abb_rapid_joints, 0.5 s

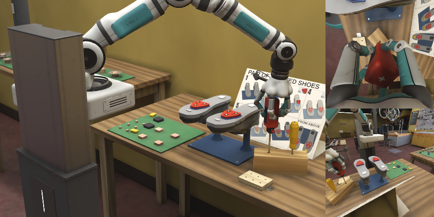R joints 42 50 75 7 59 14, 552 -405 212, 2 12 -99, 50 -86 -9, 39, tips 0 -28 144, 27 -17 145, 25 15 143, 9 22 137, -19 7 140. Torso joints 763. Base. Camera -800 -1197 809, 66 66 -35, 70 -71 -2
MoveAbsJ [41.9,50.0,74.6,7.2,59.2,14.1], vmax, fine, tool0;
g_MoveTo 38.9;
Set_thumb [0.0,-28.3,143.7];
Set_index [27.2,-17.0,145.2];
Set_middle [25.4,15.4,143.2];
Set_ring [9.4,22.4,136.8];
Set_little [-18.8,6.8,139.5];
Set_torso [763.4];
Set_base [0.0,0.0,0.0];

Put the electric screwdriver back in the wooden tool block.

MoveAbsJ [41.9,51.0,74.5,7.3,58.1,13.9], vmax, fine, tool0;
g_MoveTo 23.4;
Set_thumb [-1.0,8.5,116.9];
Set_index [-21.8,4.1,99.2];
Set_middle [-8.6,-18.6,103.2];
Set_ring [14.2,-13.5,107.8];
Set_little [20.2,5.8,102.5];
